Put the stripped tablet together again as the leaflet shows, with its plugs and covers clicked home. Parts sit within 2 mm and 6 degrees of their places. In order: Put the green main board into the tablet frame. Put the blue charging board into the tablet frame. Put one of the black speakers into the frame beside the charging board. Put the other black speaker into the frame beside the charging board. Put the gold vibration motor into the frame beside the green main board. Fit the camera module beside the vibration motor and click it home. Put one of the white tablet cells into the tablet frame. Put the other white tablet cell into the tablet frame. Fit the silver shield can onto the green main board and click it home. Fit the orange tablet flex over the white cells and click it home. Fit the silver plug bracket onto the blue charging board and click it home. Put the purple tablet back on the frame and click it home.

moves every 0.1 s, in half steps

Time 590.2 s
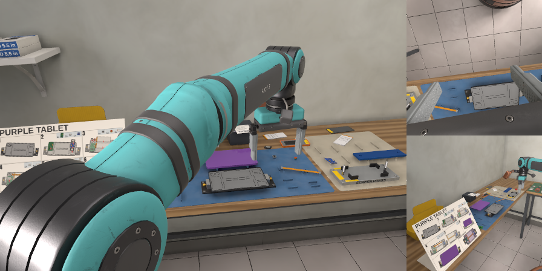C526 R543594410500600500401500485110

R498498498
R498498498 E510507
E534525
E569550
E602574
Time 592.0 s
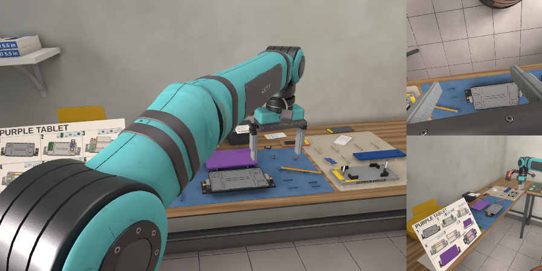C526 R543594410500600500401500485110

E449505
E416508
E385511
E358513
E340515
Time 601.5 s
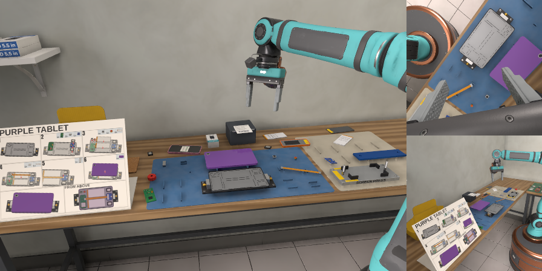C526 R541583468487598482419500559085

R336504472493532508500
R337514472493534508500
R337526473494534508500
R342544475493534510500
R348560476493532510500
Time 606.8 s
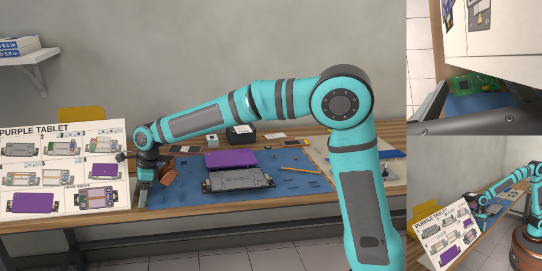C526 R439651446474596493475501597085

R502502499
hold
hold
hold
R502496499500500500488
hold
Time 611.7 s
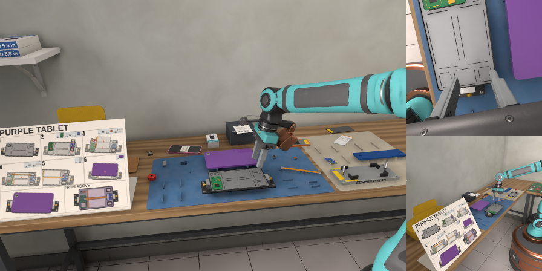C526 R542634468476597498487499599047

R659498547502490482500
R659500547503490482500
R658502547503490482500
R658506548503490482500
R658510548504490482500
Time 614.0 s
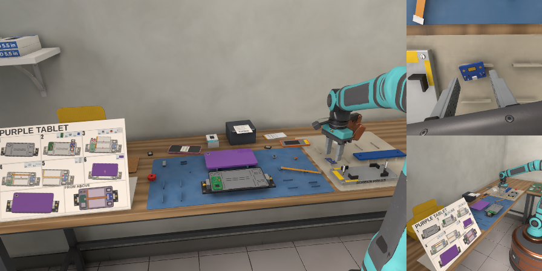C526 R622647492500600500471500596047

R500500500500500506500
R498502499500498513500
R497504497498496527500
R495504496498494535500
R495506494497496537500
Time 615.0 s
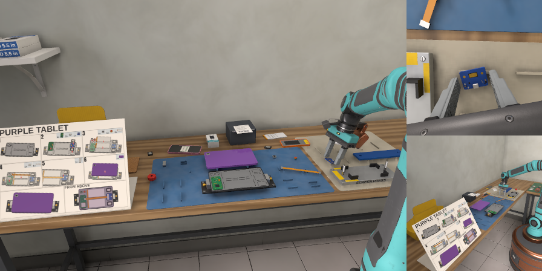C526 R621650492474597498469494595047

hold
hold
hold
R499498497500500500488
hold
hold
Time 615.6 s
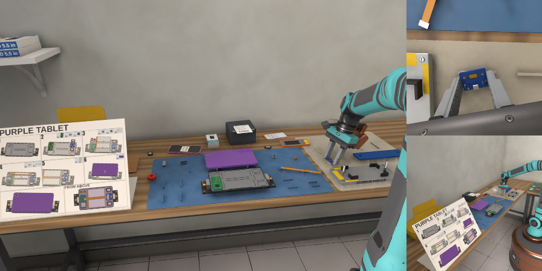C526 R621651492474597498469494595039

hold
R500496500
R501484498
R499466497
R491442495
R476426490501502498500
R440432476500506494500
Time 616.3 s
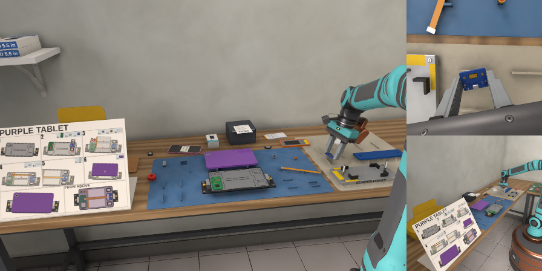C526 R620645492475597498469494595039

R401448461501510490500
R370470448502514488500
R356484444502514486500
R356492443499516487500
R357498445499516487500
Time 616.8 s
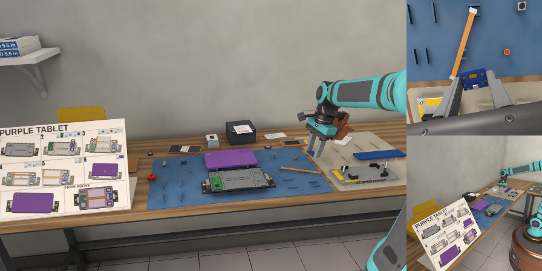C526 R595637482484599500477496597039

R361500445499516487500
R362502445499514487500
R364506444498514487500
R363510445498514489500
R366516446497514490500
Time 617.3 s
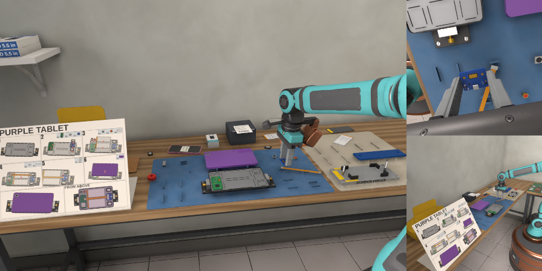C526 R566638471495600501488499599039

R369524450497510492500
R386530456499506494500
R417530467498504498500
R450524478
R477512488
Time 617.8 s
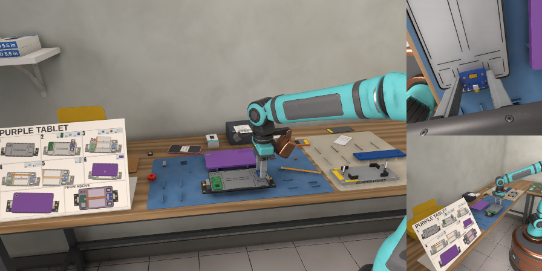C526 R545643463500600500493500600039

hold
R498500498
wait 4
R502498498
hold
hold
R502504498
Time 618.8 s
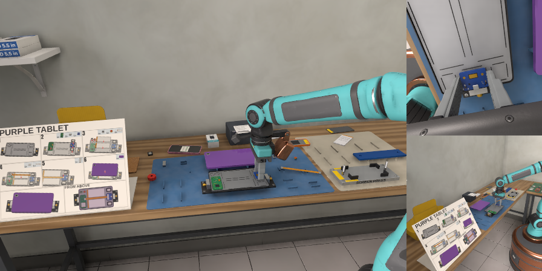C526 R544644462499600500493500600039

R502510500
R502510500
R502506500500500500510
R500500498500500500505
hold
hold
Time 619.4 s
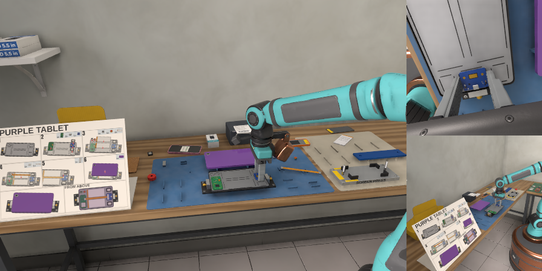C526 R544645462499600500493500600039

hold
hold
R502498498
R502492498
R498486500
R483476509500498500500
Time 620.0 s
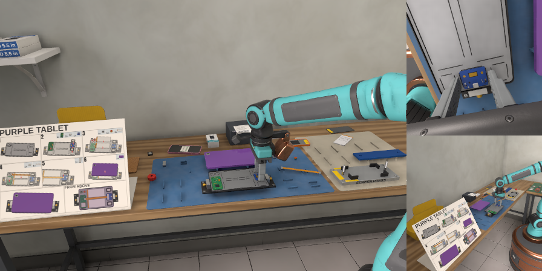C526 R544644462499600500493500600044

R464470522500496500500
R431464541500486500500
R403462559500476500485
R381464573500456500500
R368470579500440500500
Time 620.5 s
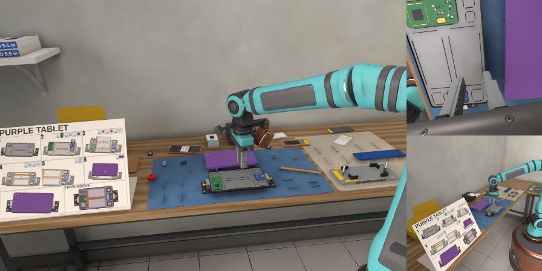C526 R527637473500600499477501597029

R364478584502426500500
R363484583502420501500
R363490584502418501500
R363492583500418500500
R363496585500418503500
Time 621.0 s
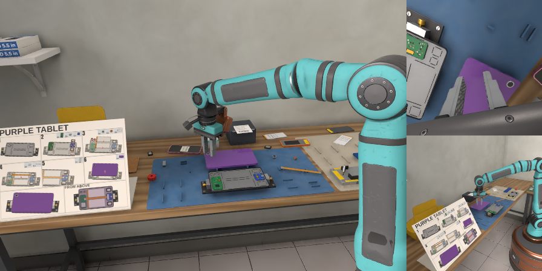C526 R501635489501600500431501573029

R363496585500418503500
R365498584501416502500
R364500584501416502500
R363506584501416502500
R364510584501418502500
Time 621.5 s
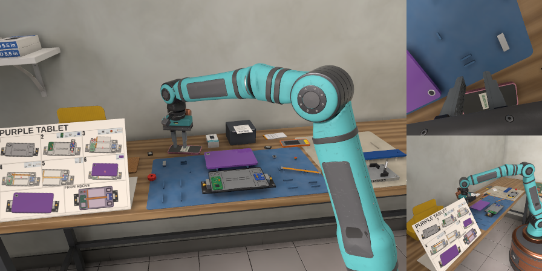C526 R468635509501600500401501514029

R365518585500424502500
R369526583502434502500
R376534576502450502500
R391540567502466502500
R421538549
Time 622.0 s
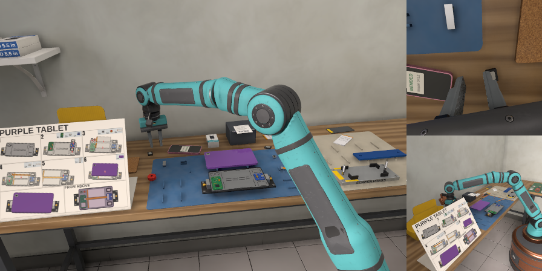C526 R442642525500600500404500474029

R451532531
R479518515
hold
R500500500500500500500
hold
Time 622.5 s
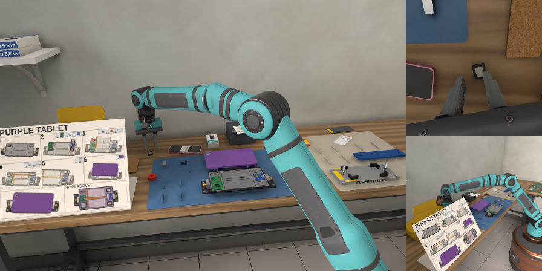C526 R437646528500600500404500472029

hold
R498500499
R494506500
R487514501500502500500
R487522501
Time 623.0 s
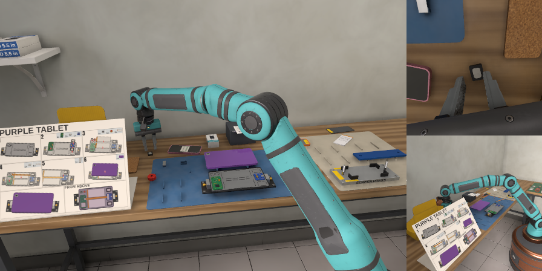C526 R436647529500600500404500473029

R492522500
R496520499
R501514498
R501510498
hold
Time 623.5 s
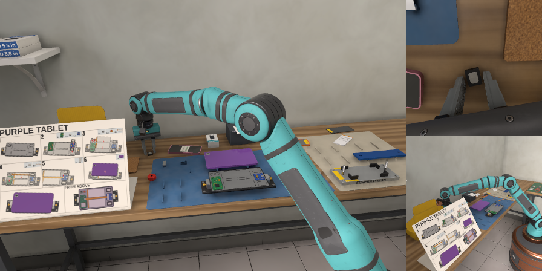C526 R435652529500600500404500473029

R502498499500500500488
R502496499
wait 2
R502494499
R502482499
R502464499
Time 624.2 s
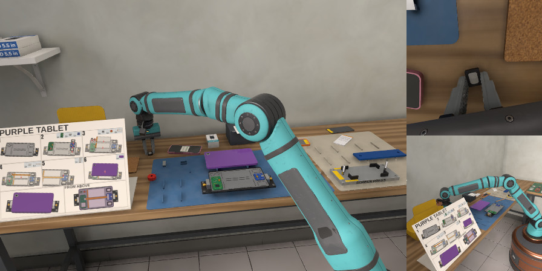C526 R435652529500600500404500473021

R505436495501504502500
R515416490499508502500
R546416469500518500500
R578430446500528500500
R610456423500544500500
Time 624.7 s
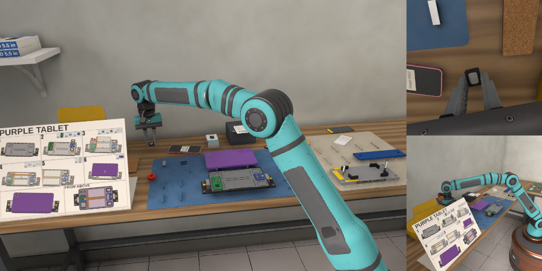C526 R438639526500600500402500479021

R626470412500556500500
R634486408500564500500
R633494406500568500500
R634496405500570500500
R635496407500570498500
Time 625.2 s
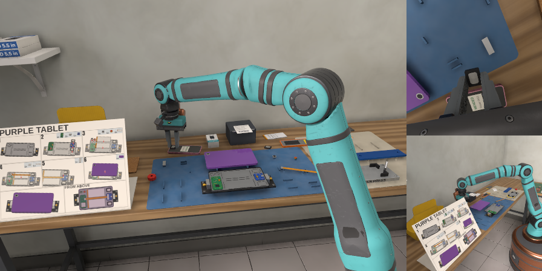C526 R467635506499600500404499526021

R634496407499570498500
R635498407499570498500
R634498407500570500500
R635498407500570500500
R634498407500570500500
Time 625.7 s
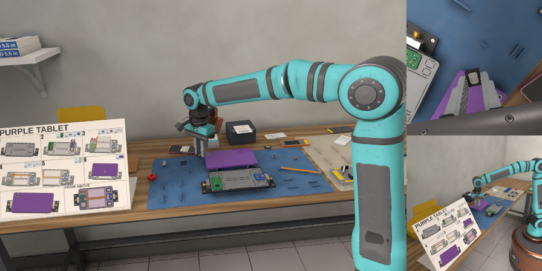C526 R495635487499600501429499570021

R633500407499570499500
R634504405498570499500
R635508407498570499500
R636514408498564499500
R632520410500556500500
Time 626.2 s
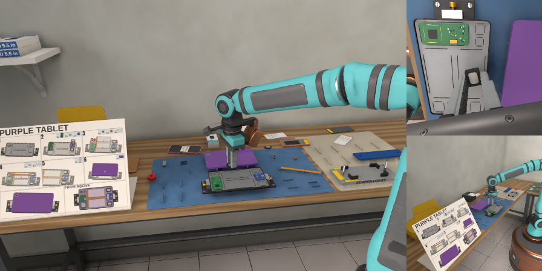C526 R523637468500600500473499596021

R624526415500540500500
R611530422500528500500
R583528441
R556522461
R528512480
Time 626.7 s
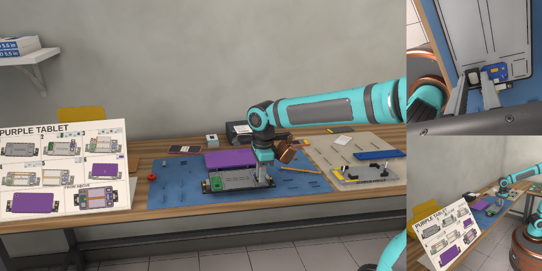C526 R544643453499600500493499600021

hold
hold
hold
R500504498
R500510498
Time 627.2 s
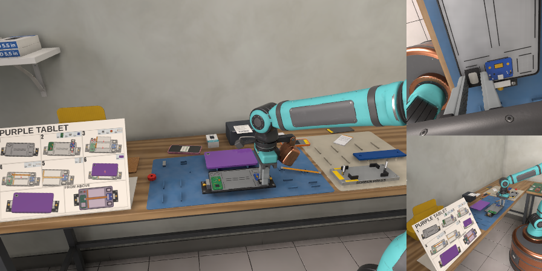C526 R546644452500600500493500600021

R500512498
R500506498500500500510
R500502498500500500505
R500500498
R500494500
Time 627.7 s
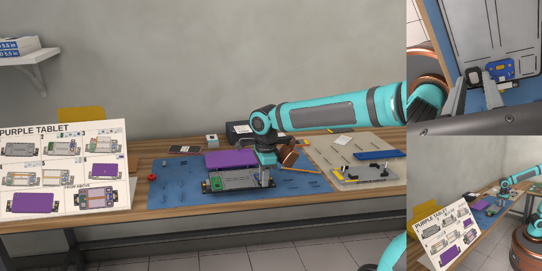C526 R546645452500600500493500600027

R502486502
R505476514
R511468535500502500500
R521464570500508500500
R531464601500516500503
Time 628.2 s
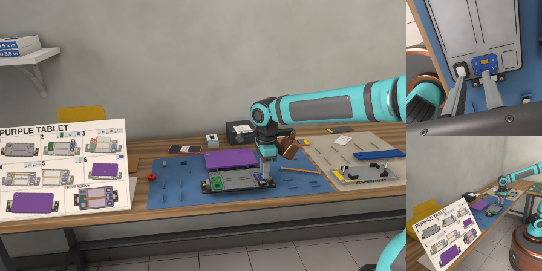C526 R548640459500600500495500600028

R538472627500526500500
R543478640502532500500
R544486646502536498500
R543492648502538498500
R545498648502540498500
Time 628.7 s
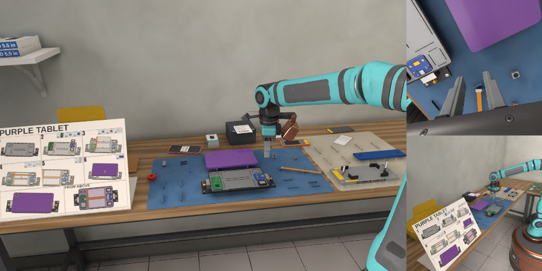C526 R556636489500600500518500598029

R545502649502540500500
R544510648502538500500
R543516646502536499500
R539530635502528499500
R535538617502520499500
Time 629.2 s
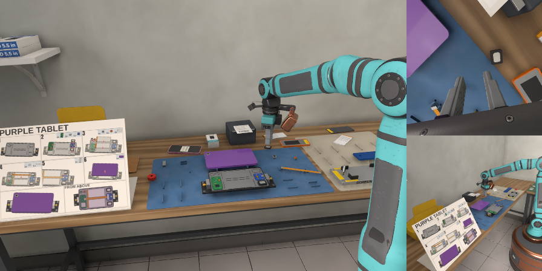C526 R565640519500600500542500591029

R525540581
R516534548
R508520521
hold
hold
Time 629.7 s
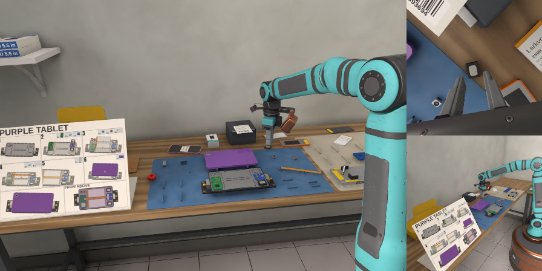C526 R568646528500600500545500590029

hold
R497502499497502499500
R496508500495502498500
R493516504490502498500
R494520501489502496500
R496522500
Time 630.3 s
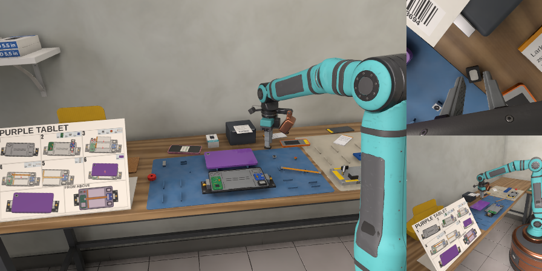C526 R566649528501600495546504589029

R499520498
R501514497
R501510497
hold
hold
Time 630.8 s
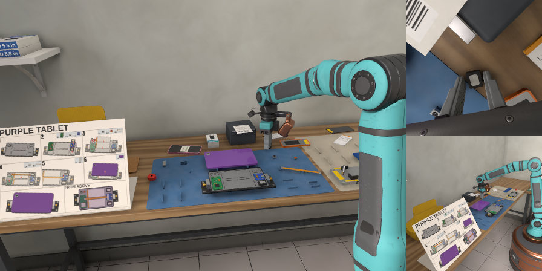C526 R566652528502600494546504589029

hold
hold
R502498499500500500488
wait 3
R500490496
R498478492
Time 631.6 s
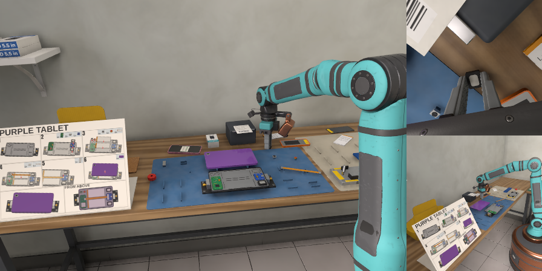C526 R566652528502600494546504589021

R491460473500498500500
R480440449501492502500
R467434418503480501500
R456438390504466503500
R449454372505458502500
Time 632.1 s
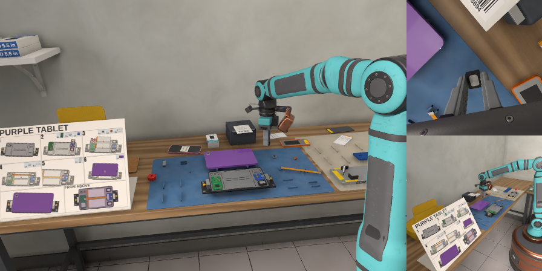C526 R561642517502600496538503593021

R443472361505452502500
R442488357505452503500
R440500356503450503500
R444510362503456504500
R448518373502464504500
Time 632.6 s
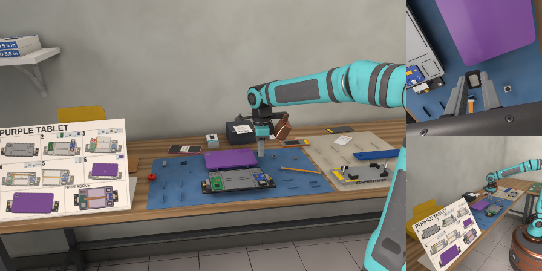C526 R549639488501600500504500600021

R458524398500476502500
R471524428
R484518457
R493510480
hold
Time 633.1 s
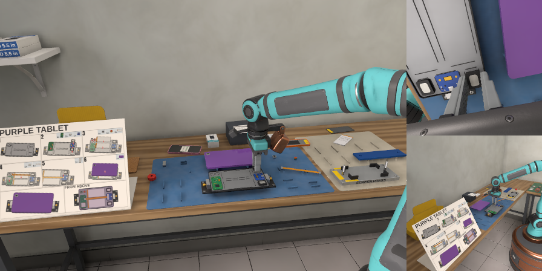C526 R543643473501600501493500600021

hold
hold
R500506500500498502500
R500512500
R502512498500500504500
R502506498502500502510
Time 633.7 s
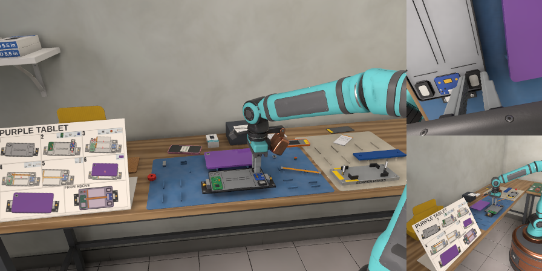C526 R543645473499600500493500600022

R502500498502500502505
hold
R500492498
R504486500
R516474507500496500500
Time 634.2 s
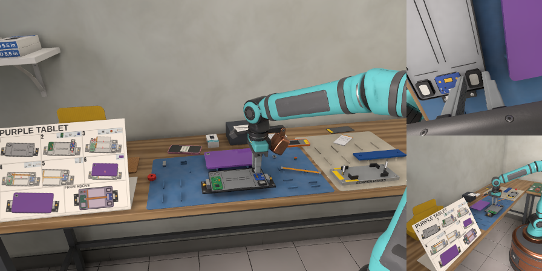C526 R543644472499600501492499600026

R535468519500488500500
R554468530500466500500
R571474539500442498493
R577482543500422498500
R578488543500412498500
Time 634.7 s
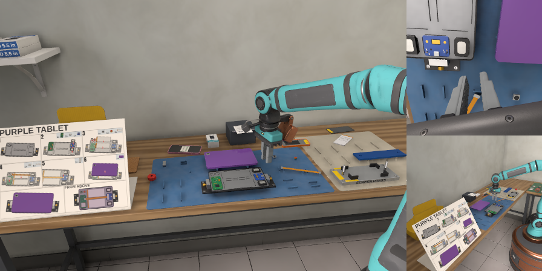C526 R555639480499600500460500591019

R576492543501408498500
R575494542501406498500
R575498543501404498500
R575500543501404499500
R576502544502406499500
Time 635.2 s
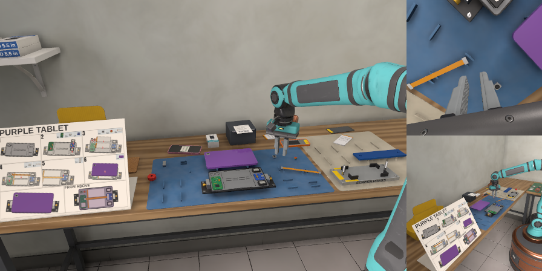C526 R569638488499600500414500551019

R577504543502408499500
R580512545502416499500
R579520545502428499500
R564528535502454500500
R543528524
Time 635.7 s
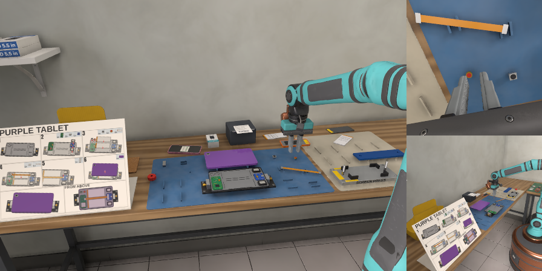C526 R586642498499600500400499495019

R522520511500492498500
R508510502500498498500
hold
hold
hold
R502510500
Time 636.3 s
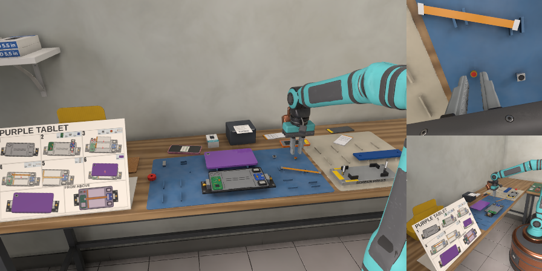C526 R588645499500600500400500493019

R502522500
R502528500
R500524500
R500516498
R500510498
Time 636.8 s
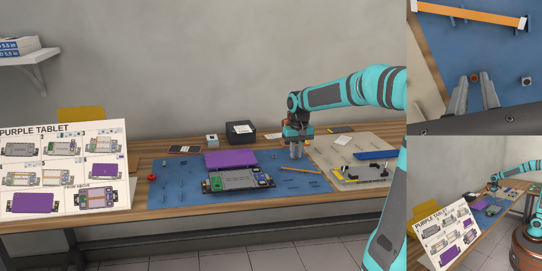C526 R588649499500600500400500493019

hold
R500500498500500500489
hold
hold
hold
R500496498
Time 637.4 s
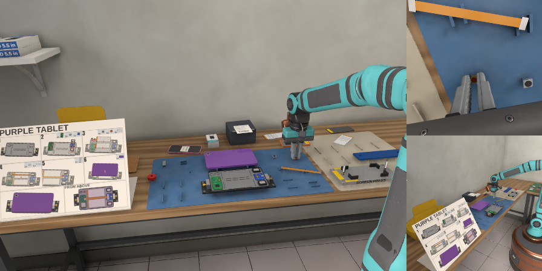C526 R588650499500600500400500493011

R500482498
R500466498
R490444495
R473430488
R434436475
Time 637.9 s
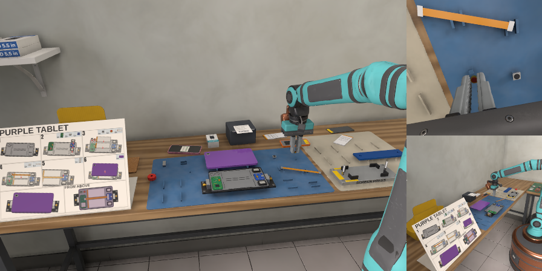C526 R587643499500600500400500493011

R396452461
R363474451
R349486446
R344494443
R344496441
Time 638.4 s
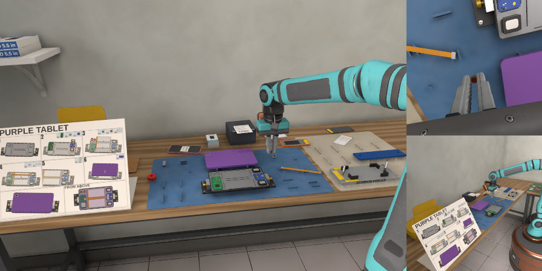C526 R557636489501600500400501493011

R344500441
R344502443
R344508443
R345514445
R353522446
